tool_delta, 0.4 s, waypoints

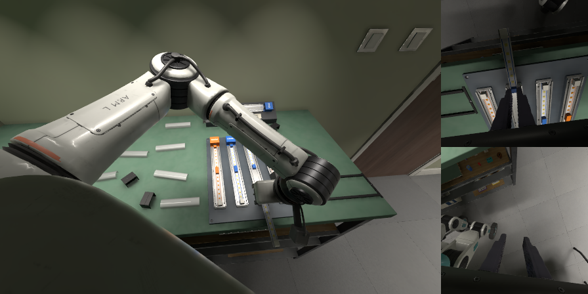R 441 346 -117, 0 100 0, 91 0 -43, 38. L 138 460 225, -3 94 34, -100 0 -9, 11. Base. Head 30 46. Camera 499, 0 72 70, 100 0 0

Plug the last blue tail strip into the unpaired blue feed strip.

R500500500 L457501516500500500489 B500500500
